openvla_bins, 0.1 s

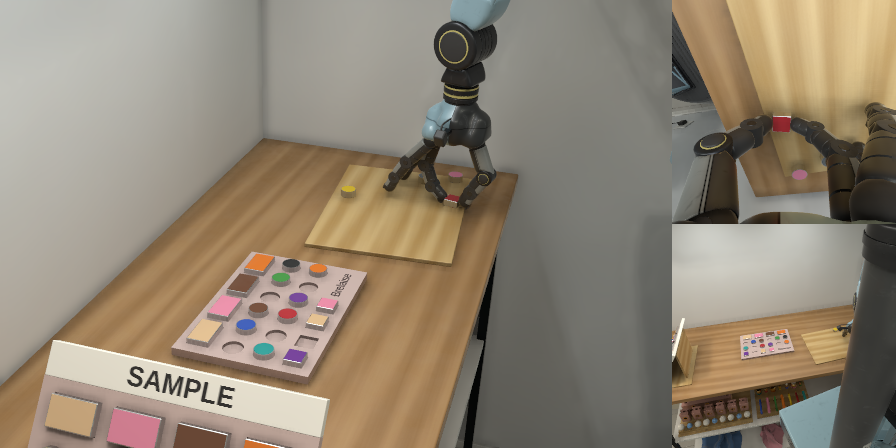R 209 -56 1576, -2 89 46, -87 -24 42, 23, tips 0 -27 176, 30 110 168, 0 19 177, -30 110 168. Camera 694, 3 -89 -46

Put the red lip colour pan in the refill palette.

128 125 126 128 128 128 13 128 128 128 128 128 128 128 128 128 128 128 128
